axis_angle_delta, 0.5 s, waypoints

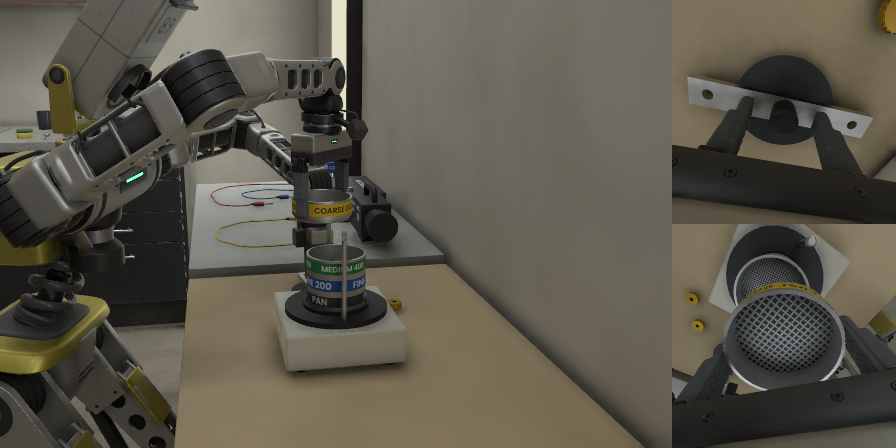R 424 33 1041, -1 0 -100, -50 -87 0, 101. L 381 285 815, 0 0 -100, 41 -91 0, 60. Base. Camera 537 -1068 1298, -8 96 -26, 100 8 0

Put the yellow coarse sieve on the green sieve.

right position: 2.4 0.0 -2.0; rotation: -0.16 -0.99 0.02 0.6; gripper: 9.0
left position: 0.0 0.0 0.0
base: 0.0 0.0 0.0
